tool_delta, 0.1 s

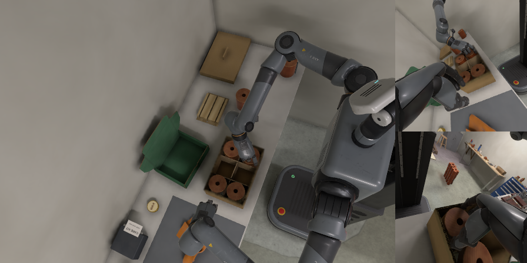R 40 1365 422, 7 100 0, 26 -1 -97, 50, tips 17 1 124, 28 91 125, 6 45 64, -14 42 56. L -126 1224 142, 0 100 1, -24 1 -97, 26, tips 16 -25 124, 25 -68 125, 6 -68 125, -13 -40 67. Base. Camera 1468, -13 92 37, 99 14 0

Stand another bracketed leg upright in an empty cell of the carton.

R500500500500500500486t501500500i500501500m500500501r500499500 L500500500t500500500i500500500m500500500r500500500 B500500500
